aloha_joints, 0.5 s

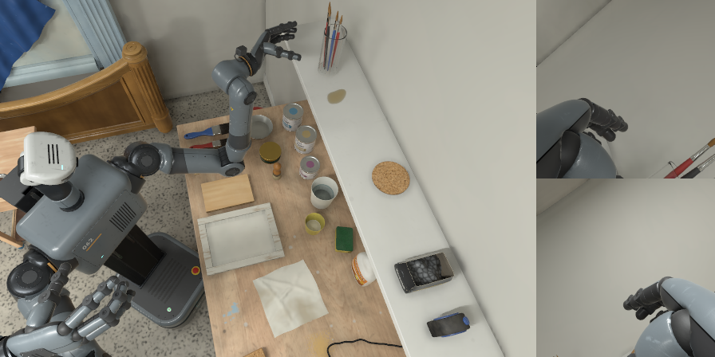R joints 78 30 23 117 81 -91 89, 392 -109 1655, -18 98 -13, 92 21 32, 96, tips 17 -13 122, 29 106 124, 6 107 125, -18 107 121. L joints 43 42 43 115 -27 -84 91, 352 673 1510, 82 57 0, 57 -82 0, 96, tips 17 12 122, 29 -106 124, 6 -107 125, -18 -106 121. Torso joints 731. Camera 692 -65 2240, -22 39 -89, 86 51 1
[0.754, 0.731, 0.748, 2.002, -0.475, -1.464, 1.585, 1.00, 0.017, 0.012, 0.122, 0.029, -0.106, 0.124, 0.006, -0.107, 0.125, -0.018, -0.106, 0.121, 1.360, 0.519, 0.400, 2.038, 1.420, -1.585, 1.552, 1.00, 0.017, -0.013, 0.122, 0.029, 0.106, 0.124, 0.006, 0.107, 0.125, -0.018, 0.107, 0.121, 0.731]

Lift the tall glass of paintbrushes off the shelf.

[0.785, 0.762, 0.701, 1.742, -0.506, -1.286, 1.719, 0.98, 0.017, 0.009, 0.123, 0.029, -0.102, 0.125, 0.006, -0.102, 0.125, -0.018, -0.102, 0.121, 1.354, 0.517, 0.401, 2.045, 1.420, -1.585, 1.552, 1.00, 0.017, -0.013, 0.122, 0.029, 0.106, 0.124, 0.006, 0.107, 0.125, -0.018, 0.107, 0.121, 0.733]
